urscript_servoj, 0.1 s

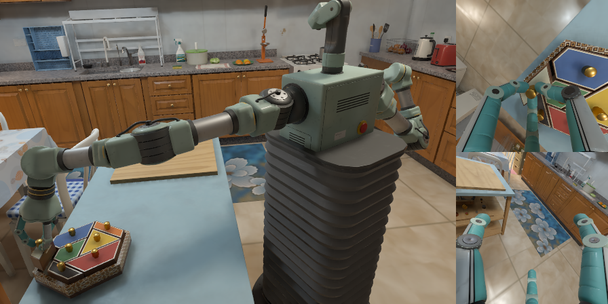R joints -21 39 80 142 -114 106 -124, 287 -416 293, 86 31 -40, 30 -95 -9, 142, tips 0 -82 147, 71 41 147, -71 41 147. L joints 109 94 -121 40 -112 78 -118, 198 891 111, 5 28 -96, 73 -67 -16, 13, tips 0 14 145, 13 -7 144, -13 -7 145. Torso joints 385. Base. Camera -613 777 665, 77 -47 -43, -53 -84 -4
servoj([-0.3591, 0.6886, 1.3912, 2.4849, -1.9819, 1.8482, -2.1710]) # right
rq_move(0) # right
set_thumb([0.000, -0.082, 0.147]) # right
set_index([0.071, 0.041, 0.147]) # right
set_middle([-0.071, 0.041, 0.147]) # right
servoj([1.9087, 1.6339, -2.1175, 0.6959, -1.9479, 1.3694, -2.0522]) # left
rq_move(232) # left
set_thumb([0.000, 0.014, 0.145]) # left
set_index([0.013, -0.007, 0.144]) # left
set_middle([-0.013, -0.007, 0.145]) # left
set_torso([0.385])
set_base([0.000, 0.000, 0.0000])

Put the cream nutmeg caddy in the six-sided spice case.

servoj([-0.3594, 0.6882, 1.3921, 2.4847, -1.9813, 1.8485, -2.1716]) # right
servoj([1.9000, 1.6401, -2.1340, 0.7167, -1.9274, 1.3448, -2.0275]) # left
rq_move(255) # left
set_thumb([-0.001, 0.004, 0.140]) # left
set_index([-0.001, 0.000, 0.137]) # left
set_middle([0.002, 0.002, 0.136]) # left
